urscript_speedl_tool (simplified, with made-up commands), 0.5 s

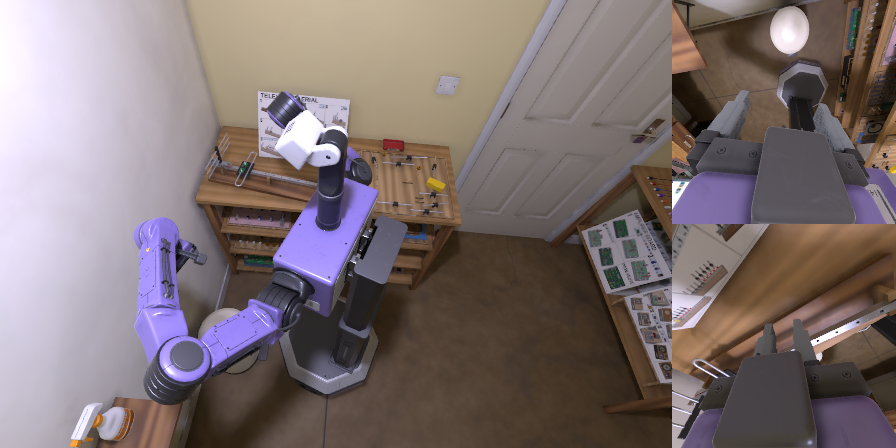R -111 1111 1089, -1 100 0, 81 0 -58, 27. L -380 911 421, 0 100 0, 41 0 91, 94. Base. Camera 1233, 5 83 55, 100 -6 0

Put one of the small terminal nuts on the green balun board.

right: speedl(in_tool([0.193, 0.188, 0.023, 0.01, -0.01, 0.46]), a=5)
right: rq_move(182)
left: speedl(in_tool([0.000, 0.000, 0.000, 0.00, 0.00, 0.00]), a=5)
left: rq_move(0)
set_base([0.000, 0.000, 0.000])
